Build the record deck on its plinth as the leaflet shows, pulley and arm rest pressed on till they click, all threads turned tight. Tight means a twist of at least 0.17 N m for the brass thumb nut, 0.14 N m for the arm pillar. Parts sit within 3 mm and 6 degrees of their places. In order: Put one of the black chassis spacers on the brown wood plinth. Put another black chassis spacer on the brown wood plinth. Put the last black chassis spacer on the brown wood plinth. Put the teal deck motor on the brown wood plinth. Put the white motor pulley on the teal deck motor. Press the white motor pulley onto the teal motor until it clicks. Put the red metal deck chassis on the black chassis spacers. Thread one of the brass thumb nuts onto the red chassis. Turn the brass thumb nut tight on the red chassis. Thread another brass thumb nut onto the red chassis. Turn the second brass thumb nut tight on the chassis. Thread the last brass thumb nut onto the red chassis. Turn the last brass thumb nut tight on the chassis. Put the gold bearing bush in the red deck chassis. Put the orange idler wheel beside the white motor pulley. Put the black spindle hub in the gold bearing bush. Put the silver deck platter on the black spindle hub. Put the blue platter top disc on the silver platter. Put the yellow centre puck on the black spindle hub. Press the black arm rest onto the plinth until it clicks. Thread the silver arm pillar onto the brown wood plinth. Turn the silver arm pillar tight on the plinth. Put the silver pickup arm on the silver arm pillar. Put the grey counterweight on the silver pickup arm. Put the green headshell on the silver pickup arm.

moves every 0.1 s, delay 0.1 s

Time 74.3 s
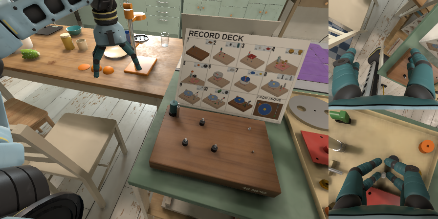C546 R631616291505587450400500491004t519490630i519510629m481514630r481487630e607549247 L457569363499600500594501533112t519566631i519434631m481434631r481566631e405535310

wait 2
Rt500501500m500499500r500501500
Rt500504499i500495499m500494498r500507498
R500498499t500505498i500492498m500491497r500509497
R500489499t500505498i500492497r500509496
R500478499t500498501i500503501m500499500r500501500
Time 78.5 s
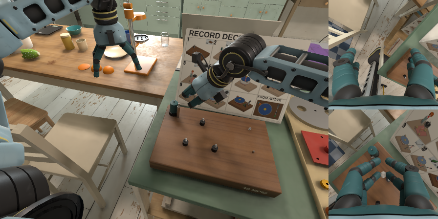C546 R515586346471587539580500560009t519488631i519512631m481513631r481487631e583536264 L457569363499600500594501533112t519566631i519434631m481434631r481566631e406535310

R464499516501498501500
R481501509
hold
hold
hold
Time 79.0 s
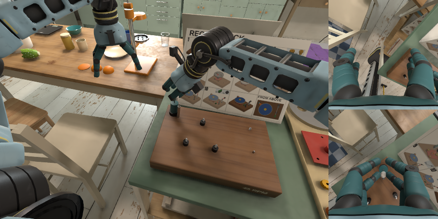C546 R503586352469587538577500564009t519488631i519512631m481513631r481487631e569539271 L457569363499600500594501533112t519566631i519434631m481434631r481566631e406535310

Rr500508497
R499500499
R497504502499500502500m500493497
R496508505498500503500
R497510505498500503500r500508497
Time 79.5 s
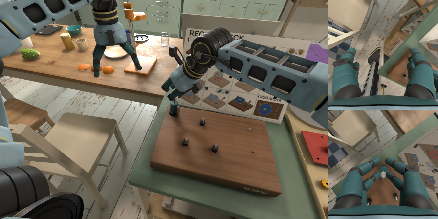C546 R503587353468587538577501563009t519488631i519512631m481513631r481487631e568540271 L457569363499600500594501533112t519566631i519434631m481434631r481566631e406535310

R499509502
R500506499
hold
hold
Rr500509497
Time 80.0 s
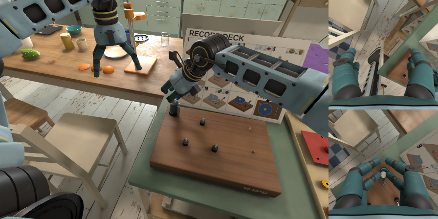C546 R502590354466587536577504563009t519488631i519512631m481513631r481487631e566543272 L457569363499600500594501533112t519566631i519434631m481434631r481566631e406535310

hold
hold
R501501498m500492497
R501504498
hold
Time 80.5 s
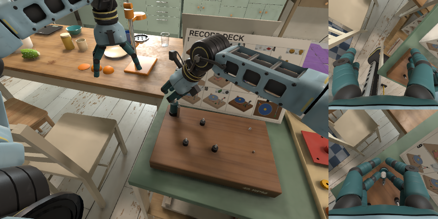C546 R502591354466587536577504563009t519488631i519512631m481513631r481487631e566543272 L457569363499600500594501533112t519566631i519434631m481434631r481566631e406535310

hold
hold
Rt500494500i500506500m500497497r500503497
Rm500498497r500502497
Rm500499498r500501498
Rm500499499r500500499
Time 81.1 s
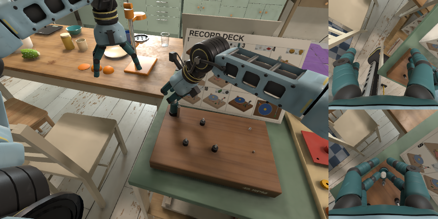C546 R502592354466587536577504563014t519485631i519515631m481514631r481487631e567543272 L457569363499600500594501533112t519566631i519434631m481434631r481566631e406535310

R500498499m500500499r500500499
R500494499498500498500m500501500r500499500
R499490500496500495500r500499500
R498489501493500491500m500502501r500498500
R497490501491500488500m500503501r500498501
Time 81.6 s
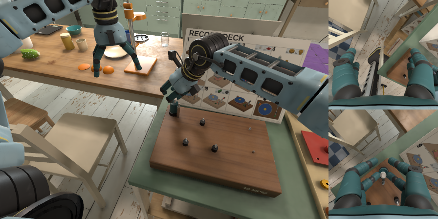C546 R502590355468588534577503563020t519482631i519518631m481515629r481485630e564542273 L457569363499600500594501533112t519566631i519434631m481434631r481566631e406535310

R498493499493500491500m500503501r500497501
Rm500502501
R501498498
hold
hold
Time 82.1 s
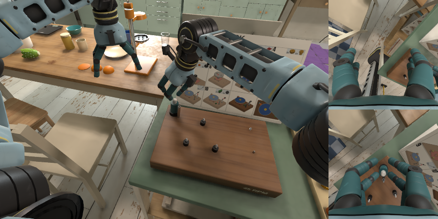C546 R502588355478594526577500563020t519482631i519518631m481518631r481482631e552541273 L458569363499600500594501533112t519566631i519434631m481434631r481566631e406535310

Rt500505500i500495500m500495500r500504500
hold
Rt500505500i500495500m500495500
Rt500505500i500495500m500495500r500504500
Rt500505500i500495500m500495500r500504501
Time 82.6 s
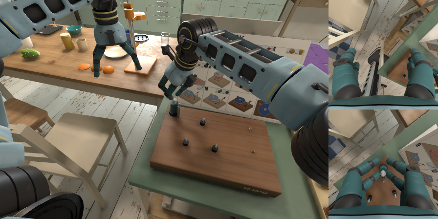C546 R501588355478594527577500563011t519486631i519514631m481514631r481485631e551541273 L457569363499600500594501533112t519566631i519434631m481434631r481566631e406535310

Rt500505500i500495500m500495500
Rt500505500i500495500m500495500r500504500
Rt500505500i500495500m500495500r500505500
Ri500496500m500496500r500506500
Rr500505500
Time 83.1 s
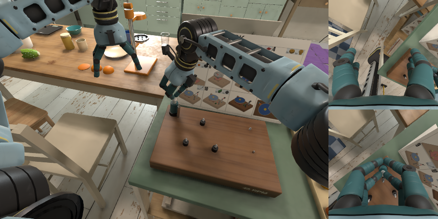C546 R501588355478594527578500563000t519493631i519508631m481507631r481491631e551541273 L457569363499600500594501533112t519566631i519434631m481434631r481566631e406535310

Rt500505498i500494497m500495498r500505498
Ri500493497m500494497
R501500498
R501503498i500493497r500505497
R501506498m500494498
R500508498r500505498
R500508498m500495498
